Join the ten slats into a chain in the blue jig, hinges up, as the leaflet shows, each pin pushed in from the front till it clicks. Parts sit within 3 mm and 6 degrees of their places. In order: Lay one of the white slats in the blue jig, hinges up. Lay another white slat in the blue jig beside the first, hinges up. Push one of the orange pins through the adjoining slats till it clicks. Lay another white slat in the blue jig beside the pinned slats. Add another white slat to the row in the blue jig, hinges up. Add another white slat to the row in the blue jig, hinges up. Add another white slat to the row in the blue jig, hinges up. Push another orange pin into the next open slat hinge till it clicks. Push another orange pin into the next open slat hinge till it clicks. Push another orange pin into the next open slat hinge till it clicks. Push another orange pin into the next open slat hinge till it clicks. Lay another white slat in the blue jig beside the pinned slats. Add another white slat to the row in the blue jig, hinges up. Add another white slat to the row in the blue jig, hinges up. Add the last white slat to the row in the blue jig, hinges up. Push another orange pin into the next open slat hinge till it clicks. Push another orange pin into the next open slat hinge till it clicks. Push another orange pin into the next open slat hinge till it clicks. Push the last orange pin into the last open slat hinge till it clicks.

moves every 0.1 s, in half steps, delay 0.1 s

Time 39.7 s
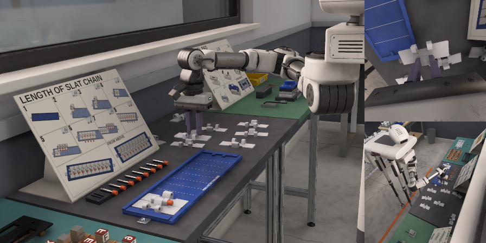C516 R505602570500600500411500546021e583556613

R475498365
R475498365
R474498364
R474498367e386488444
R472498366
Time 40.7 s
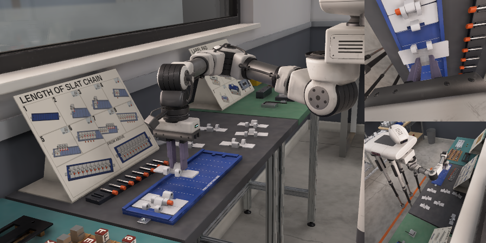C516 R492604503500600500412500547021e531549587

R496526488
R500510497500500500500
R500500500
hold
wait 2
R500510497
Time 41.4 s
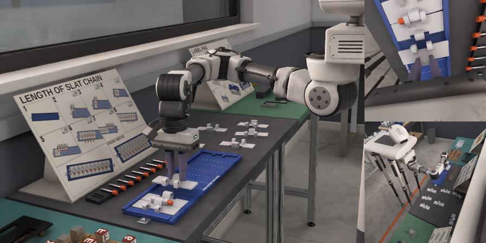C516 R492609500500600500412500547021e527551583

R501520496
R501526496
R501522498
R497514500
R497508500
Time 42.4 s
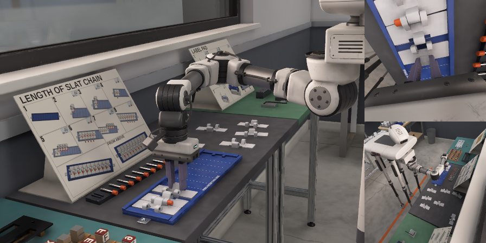C516 R492615499500600500411500546021e526553583

R501500496
R497500493
R494500491
R493500493
R493500493
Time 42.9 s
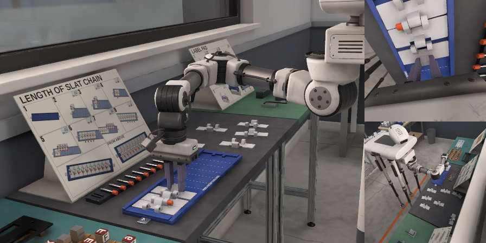C516 R491615497500600500412500547021e525553581

R495500494
R496500495
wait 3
R498502499500500500512
hold
hold
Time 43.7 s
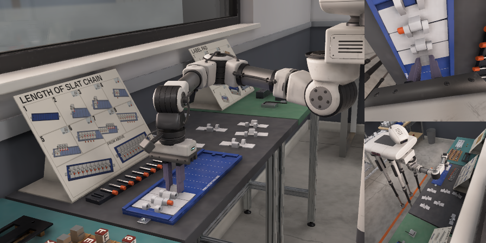C516 R490615496500600500411500546021e524553580

hold
R500500500
hold
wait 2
R500476503
R502452511
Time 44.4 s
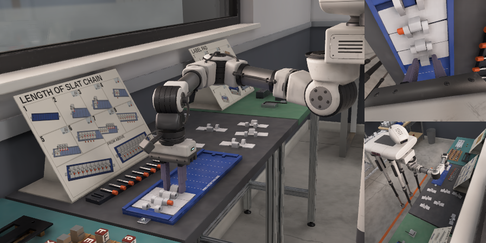C516 R490615496500600500411500547033e524554580

R503434531
R505436555500498500503e538480537
R509456587500496500500
R512480611
R513496627501496498500
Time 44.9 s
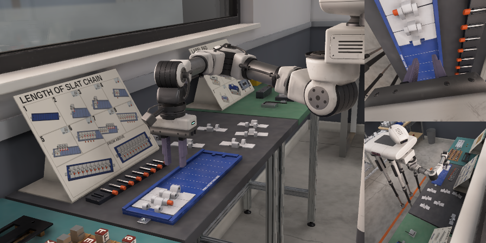C516 R491602509500600500411500545033e531549587

R514500632501496498500
R515502635500496500500
R513502634500496500500
R513502634500496500500
R514502632501496498500
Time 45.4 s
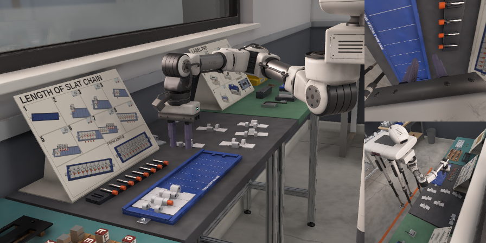C516 R494602542500600500409500542036e556552605

R514500632501496498500e590518532
R514500632502496501500e582520523
R513502634502496501500
R514504632500496500500
R513514620501496498500
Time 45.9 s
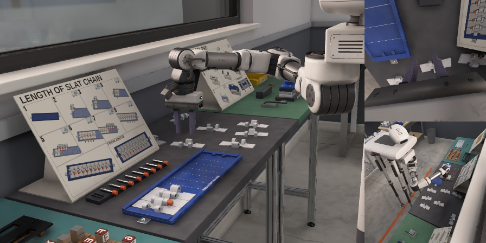C516 R498602575500600500408500538036e578556612

R512526601500496500500
R507536566
R503538534
R500526510503500500500
R499512502
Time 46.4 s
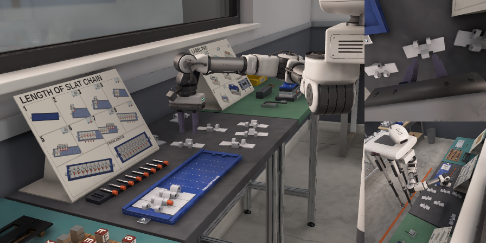C516 R500608593500600499407500536036e587561613

hold
hold
hold
R501514498500498500500
R501530498
R501538498
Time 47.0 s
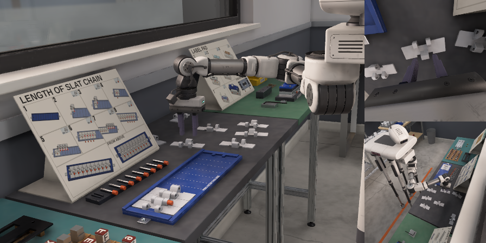C516 R500611593500600500407500536036e587561613

R500532500
R501520498
hold
hold
R500498500500500500474
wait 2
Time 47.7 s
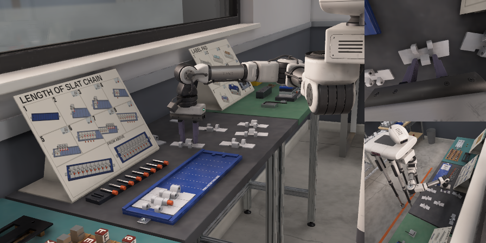C516 R500617593500600500407500536036e588565613

hold
hold
hold
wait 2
R500476497
R499450492
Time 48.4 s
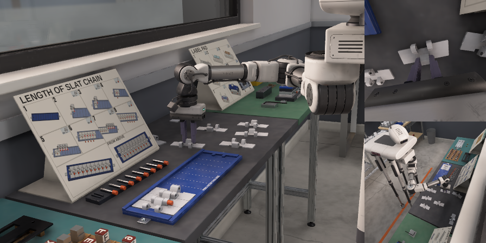C516 R500617593500600500407500536021e588564613

R498432472
R498434447500502500500
R495454413500504500500e466480496
R494476388500506500500
R493494371498506499500
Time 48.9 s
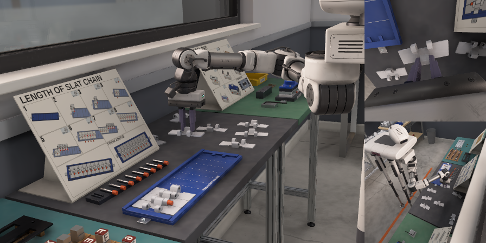C516 R499603580500600501407499537021e584557613

R495498364
R495498362498504499500
R494498363500506500500
R494498363500506500500
R494498363497506500500
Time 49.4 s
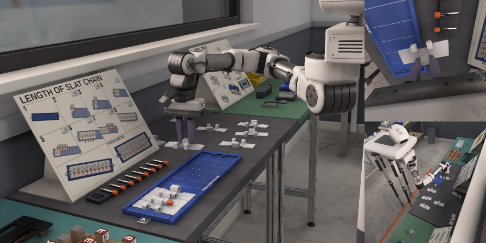C516 R498602547500600501409500542021e566554609

R494496363497506500500
R494498366
R496508377500504500500
R497520397500504500500
R497534434
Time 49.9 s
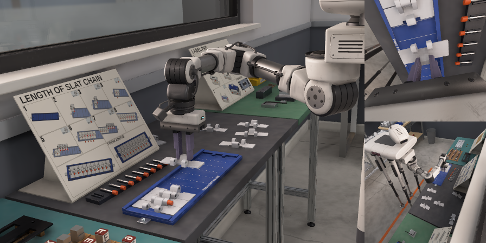C516 R497603515500600501411500546021e541549596

R499540467e472524480
R500528490
hold
R500500500
hold
hold
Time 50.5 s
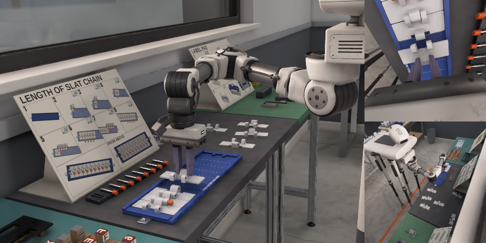C516 R497609508500600500411500546021e534552590

R500508500
R501518498
R501524498
R500522500
R497514500
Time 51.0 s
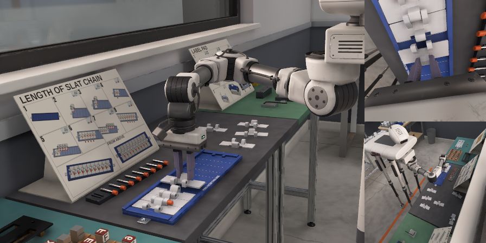C516 R497612508500600500411500546021e534553590

R497506500
R496504499
R498506499
R500506497502500501500
R500504497
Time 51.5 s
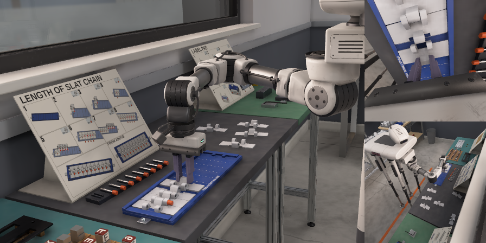C516 R496615508500600500411500546021e533554590

R501500496
R501500496
R497500493
R496502492
R494502491
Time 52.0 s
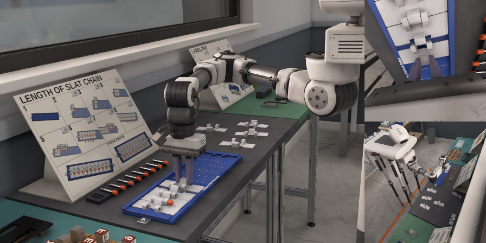C516 R496615507500600501411499546021e532554589

R494502491
R493500493
hold
R498500499
hold
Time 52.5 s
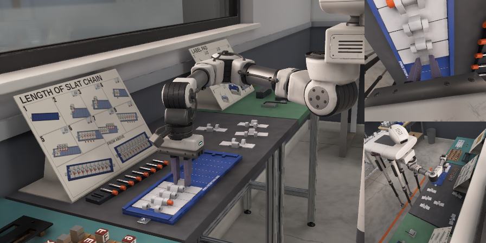C516 R495615505500600501411500546021e531554588

hold
R500502500500500500512
hold
hold
hold
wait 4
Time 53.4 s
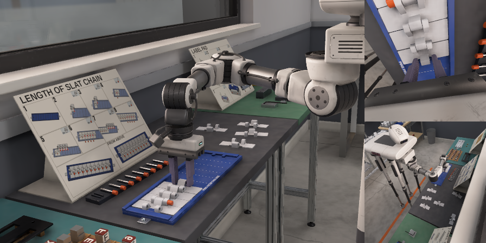C516 R495615505500600501411500546033e531554588

R501474506
R507448515
R522432542
R538440571500500500503
R551460602
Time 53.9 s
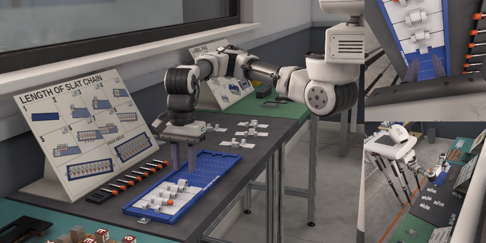C516 R497605510499600501411499546033e534550590

R559482618e621512578
R563496625e636524574
R565500627e644528563
R565502627
R565502627
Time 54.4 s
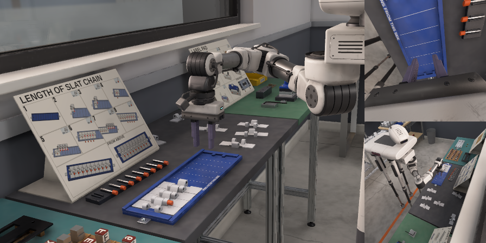C516 R512601539499600500411499546036e565552608

R565504629501502498500
R565504629e663496505
R567502628e658492491
R565502627e640504482
R565502627e623518474
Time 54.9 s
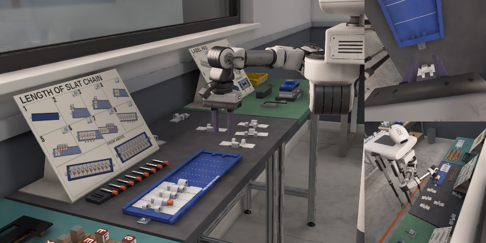C516 R528602571499600500412499547036e605555612

R564504628e615492466
R565502627500502500500e601484461
R565500627e583492463
R565502627
R565504627
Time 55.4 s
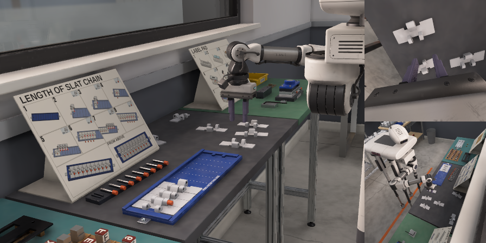C516 R542602599499600500412500548036e632556604

R565504627
R564504624
R559514618
R553526606501502498500
R536536574
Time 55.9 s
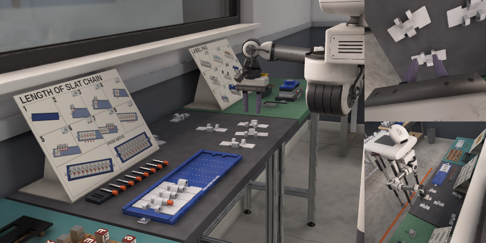C516 R558604630499600500412499548036e642559599

R519538543
R506528516
hold
hold
hold
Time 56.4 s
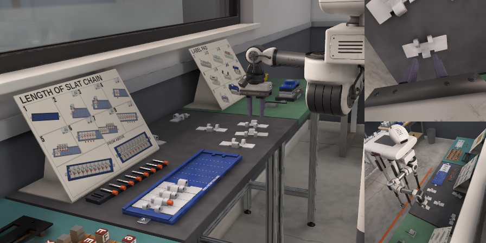C516 R563611641500600500412500548036e643562599

R500500500
R500502500
R494512498500498500500
R489524495
R491530496
R497528498
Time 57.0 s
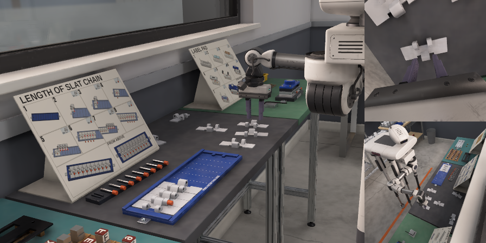C516 R562614641500600500412500548036e642563599

R498518499
hold
hold
R500500500500500500474
hold
hold
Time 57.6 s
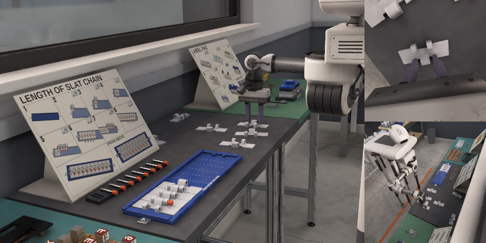C516 R562617640500600500412500548036e642565599

hold
hold
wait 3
R498474496
R492448487
R479432461
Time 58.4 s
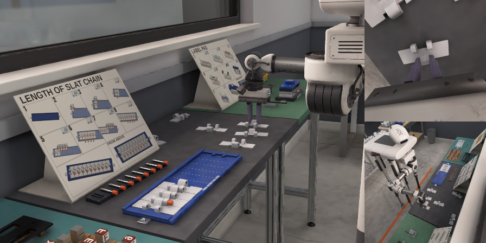C516 R562615640500600500412500548021e642564599

R466436430e492476504
R452456402e488480506
R443478384e476488513
R437494375
R435496373
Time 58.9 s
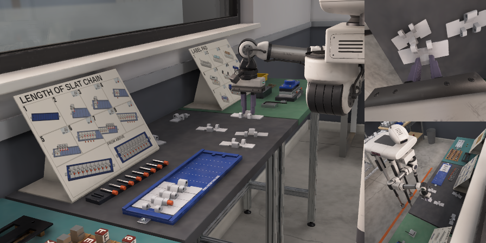C516 R553603622500600501412500548021e640558600

R435498373
R435500371
R436500372
R436498372
R436498372
